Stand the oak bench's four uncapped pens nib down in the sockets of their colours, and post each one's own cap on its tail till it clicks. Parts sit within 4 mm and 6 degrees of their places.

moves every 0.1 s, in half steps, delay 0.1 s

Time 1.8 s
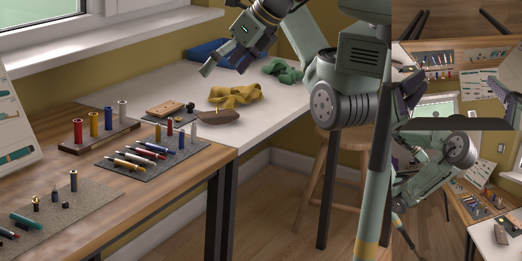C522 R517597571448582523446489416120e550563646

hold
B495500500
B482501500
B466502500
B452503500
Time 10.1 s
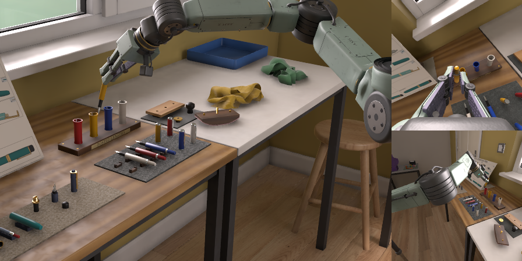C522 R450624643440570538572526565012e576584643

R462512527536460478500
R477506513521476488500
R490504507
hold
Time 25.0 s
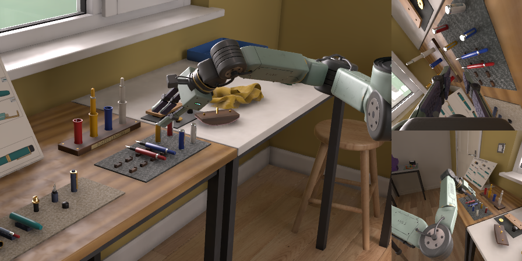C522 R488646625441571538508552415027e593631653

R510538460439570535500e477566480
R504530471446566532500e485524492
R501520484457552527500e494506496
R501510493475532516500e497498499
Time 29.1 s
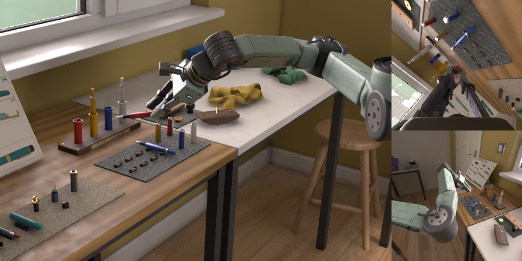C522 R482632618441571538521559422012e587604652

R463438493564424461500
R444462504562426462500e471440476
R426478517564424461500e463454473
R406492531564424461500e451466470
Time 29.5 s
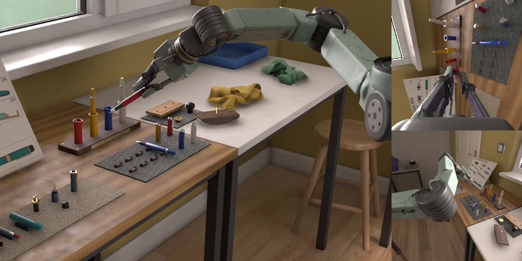C522 R472623618441571538569569478012e581589647

R394498539564426461500e443474467
R391504545564426463500
R394508548564426463500
R402512550564426463500
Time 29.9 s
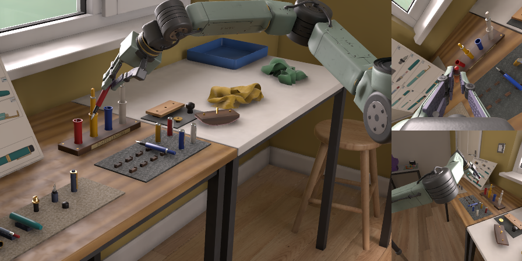C522 R452623626441571538580547537012e572585642

R416514546561430465500
R437516536551442472500
R458514524534460479500
R478510515519478489500
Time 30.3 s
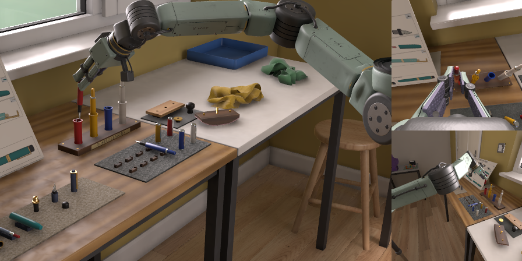C522 R436625634440570538559507580012e561585635

hold
R499504503502498499500
hold
hold
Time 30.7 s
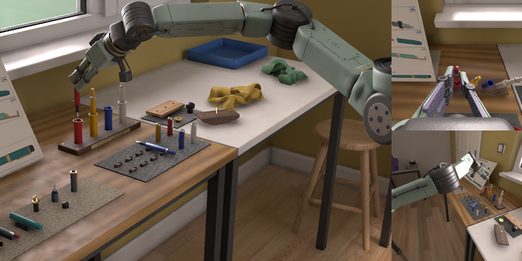C522 R435626635440570538554500584012e559585634

hold
R500504500
R500510500
R501524502
R501536502
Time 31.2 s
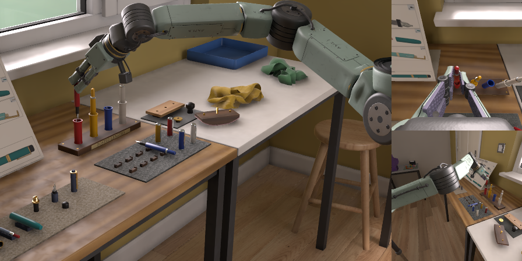C522 R434627635440570538554500584012e559586634

R501546502
R500544500
R500540500
R500532500
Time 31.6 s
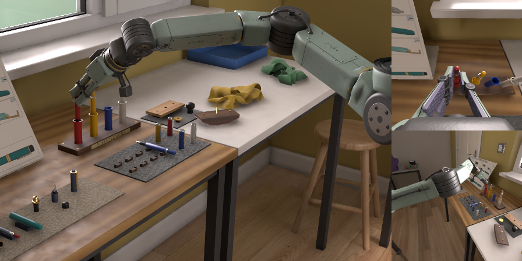C522 R435636636440570538554500584012e559589635

R500524500
R500522500
R500516500
hold
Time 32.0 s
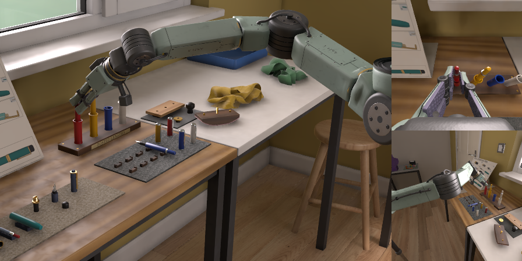C522 R435641636440570538554500584012e559592636

R500502500
hold
hold
R500502500500500500515
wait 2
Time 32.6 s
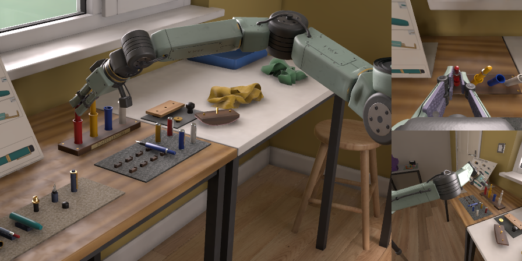C522 R435642636440570538554500584018e559592636

hold
hold
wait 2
R504498498
R510494493
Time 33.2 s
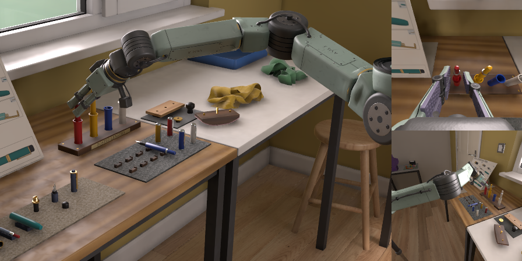C522 R435642636440570538554500584028e559592636

R520488486
R530484479495508504500
R538484478483520510500
R543486478467536520500e529502519
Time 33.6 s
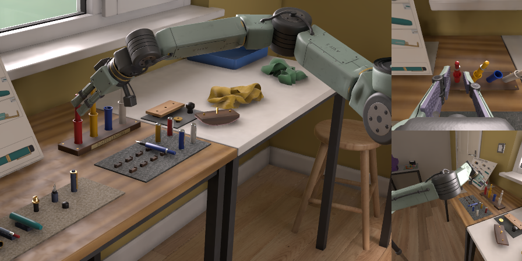C522 R438640633439569539556502583028e561590637

R548490480452554529500e529518524
R553496482443566534500
R561500484436572539500
R570500489436572539500
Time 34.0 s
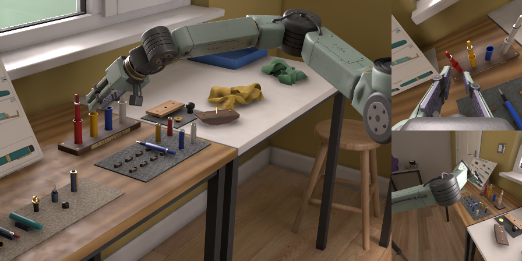C522 R448637629440570538576536553028e568592642

R580502491435576540500
R584506491436574537500
R586512490436574539500e554564530
R587520492436574539500e555580527
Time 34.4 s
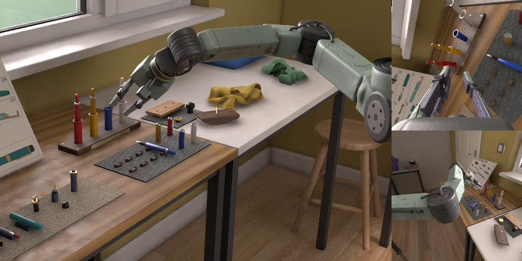C522 R464638626440570538572568488028e579601649

R586530495436574539500
R584540496436576537500
R578548496436576537500
R565548498437576536500
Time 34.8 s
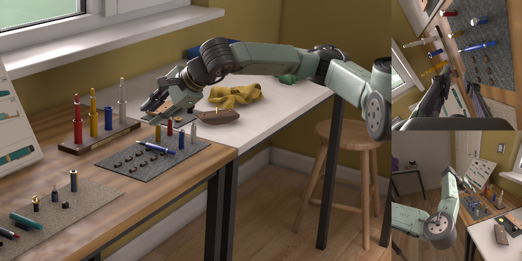C522 R482643625440571538530563428028e591618654

R555548499436576539500
R538540500439572535500
R525532501445568533500
R512520503458552524500e504550485
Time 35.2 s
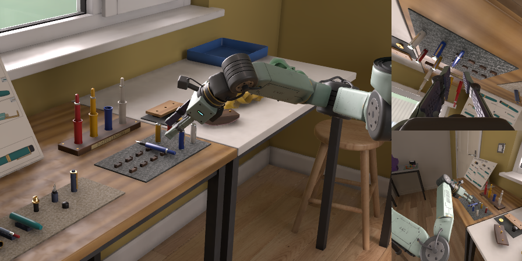C522 R494652625441571537472525407028e599640651

R505512502475532516500e505512496
R503506501488516508500e506494504
hold
hold
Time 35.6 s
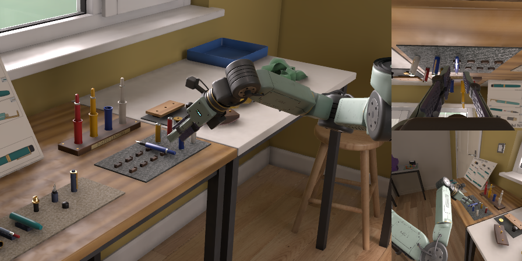C522 R496655625441572538446500416028e600646650

hold
hold
R496502502
R495508503
R490518507498500501500
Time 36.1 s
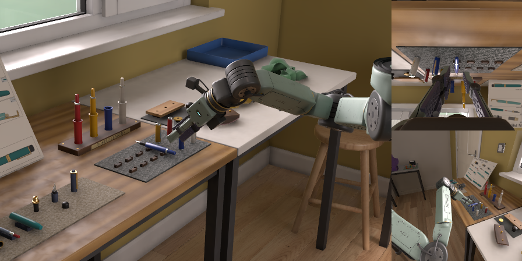C522 R495655625442572538446500416028e600646650

R483528510
R480534514
R479534512
R485528511
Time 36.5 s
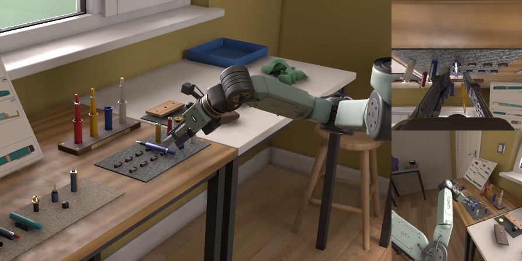C522 R492661627441572537446500416028e600649649

R490520507
R494512505
R496506502
R497502499
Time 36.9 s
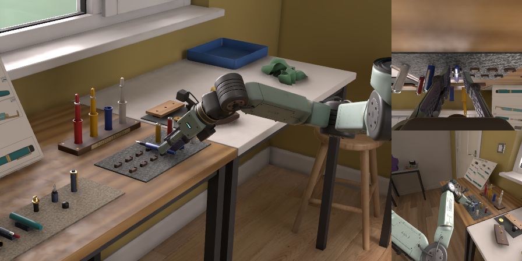C522 R490664629441572537446500416028e600650648

hold
R500500500500500500472
hold
hold
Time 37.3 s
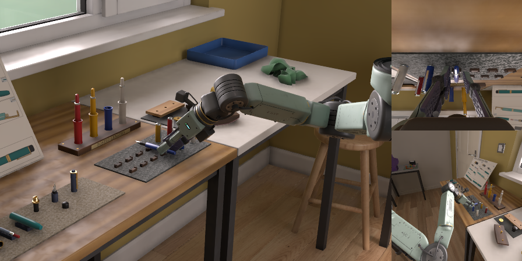C522 R489665629441572537446499416024e600650648

hold
hold
hold
hold
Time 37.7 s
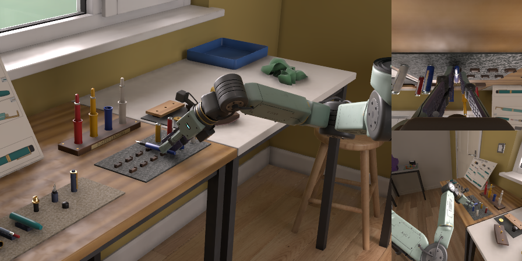C522 R490665629441572537446499416013e600650648

hold
hold
hold
R500498500
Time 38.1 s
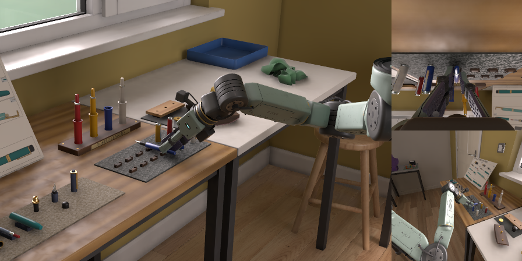C522 R490665629441572537446499416012e600650648

R500492500
R500480500503496496500
R500464500510488493500
R500440500525470484500
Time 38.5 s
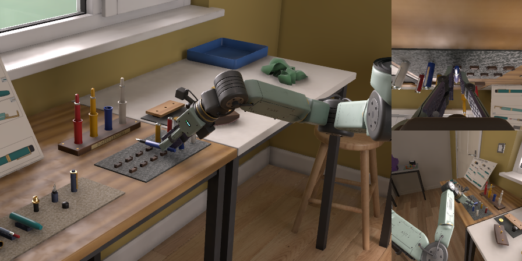C522 R489662629442572537448502415012e599649649

R500420500540452477500
R501404502552436469500
R502396504558428464500
R503396505562426462500
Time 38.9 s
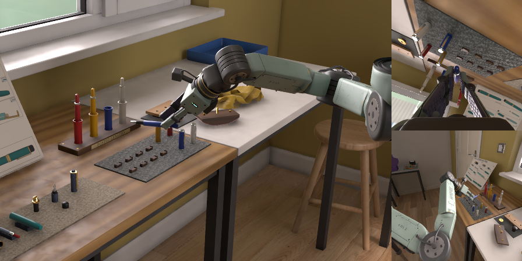C522 R490645629441572537485536408012e598630654

R502402508562426462500
R494420516564426461500
R484440523562426462500e510424493
R464462537562426462500e498442490
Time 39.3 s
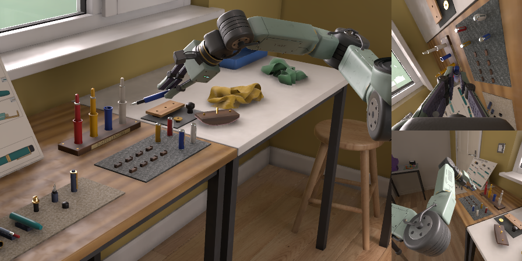C522 R489626631441571538542567439012e600605655

R446478550564424461500e486452489
R427492561565424460500e470462488
R416500566564426463500
R409504569564426463500
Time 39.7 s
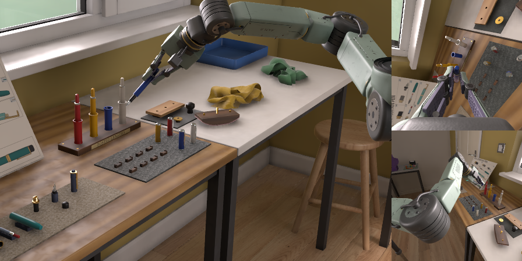C522 R475622644441571538579560512012e595593652

R405508571564426463500
R411510564564428463500
R421514557563430464500
R442514541552442469500
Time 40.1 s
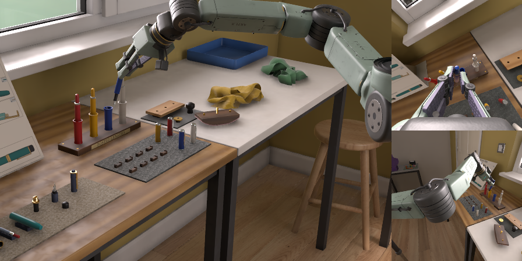C522 R456624657440570538568520571012e582589647

R462514527536460478500
R480510514521478488500
R491506504
R498504501
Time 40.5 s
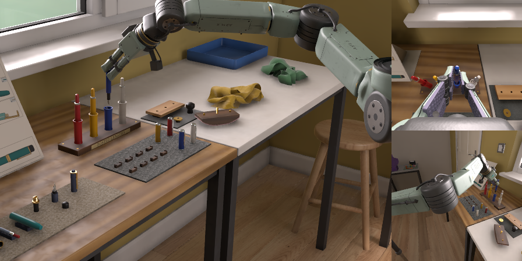C522 R451626661440570539554500584012e578589646

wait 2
R500500500
hold
R500504500
R500510500
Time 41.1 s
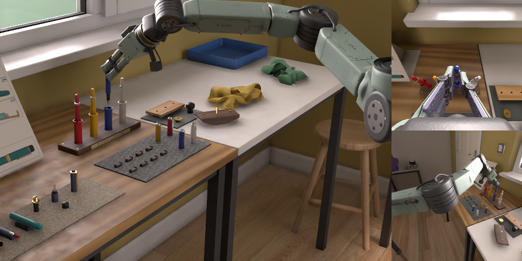C522 R451626661440570539554500584012e578590646

R500524500
R498536501503500501500
R498544501
R500544500
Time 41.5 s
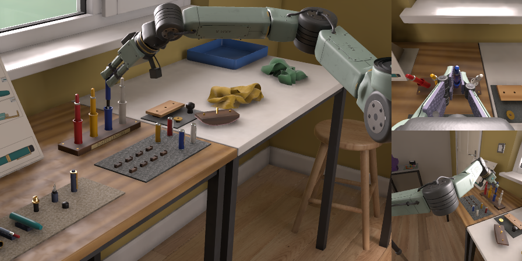C522 R451631661440569539554499584012e578591646

R501538502
R500532500
R499528498
R500522500
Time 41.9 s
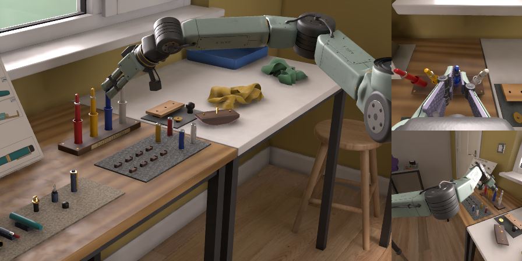C522 R451640661440569540554499584012e578595647

R500514500
R502506499
hold
R500502500
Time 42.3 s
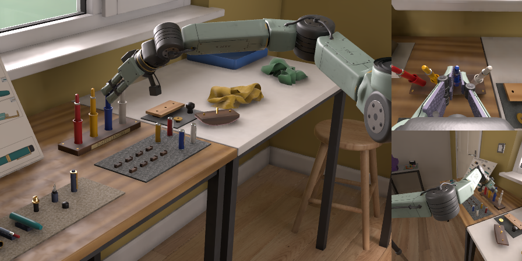C522 R451642661439569540554499584012e578596647

hold
hold
R500502500500500500519
hold
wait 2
